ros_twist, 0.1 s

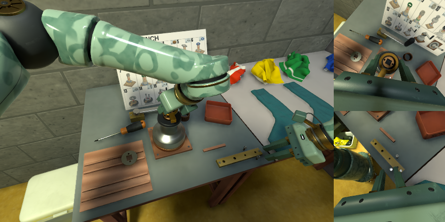R 469 -292 840, 8 57 -82, 99 -14 -1, 24. L 525 34 963, 44 36 -83, 63 -78 0, 52. Base. Head 6 46. Camera 179 8 1297, 69 7 -72, 10 -100 0

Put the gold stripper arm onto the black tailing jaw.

right_twist: {linear: {x: 0.000, y: 0.000, z: 0.000}, angular: {x: 0.00, y: 0.00, z: 0.00}}
right_gripper: {position: 0.024}
left_twist: {linear: {x: 0.003, y: -0.005, z: -0.047}, angular: {x: 0.00, y: 0.00, z: 0.06}}
left_gripper: {position: 0.043}
cmd_vel: {linear: {x: 0.000, y: 0.000}, angular: {z: 0.00}}
head: {pan: 0.00, tilt: 0.00}
